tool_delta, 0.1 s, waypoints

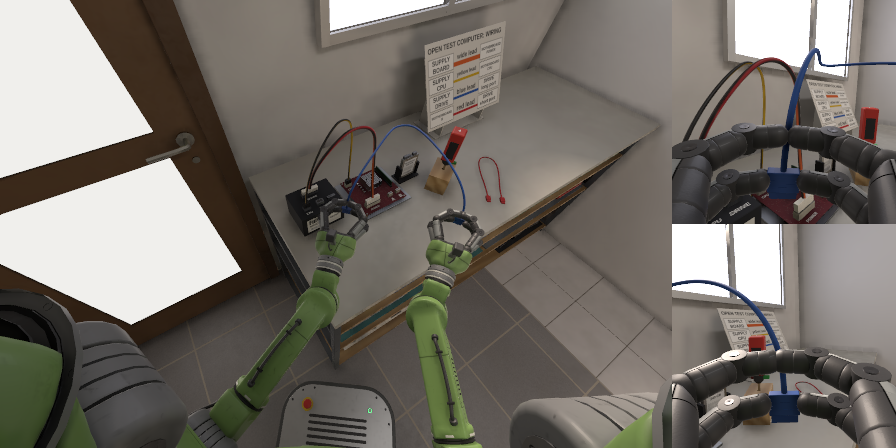R 301 519 396, 44 -23 87, 89 1 -45, 0, tips 19 -9 129, 18 0 130, -18 17 130, -18 -18 130. L 28 519 433, 26 -19 95, 97 0 -26, 0, tips 18 9 131, 18 -5 132, -18 -18 130, -18 18 130. Base. Camera 1589, 0 81 58, 100 0 0

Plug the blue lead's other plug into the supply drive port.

R501499499499499500501t500517488i500474476m500471480r500529480 L500499499t500482484i500529474m500528481r500472480 B502483517
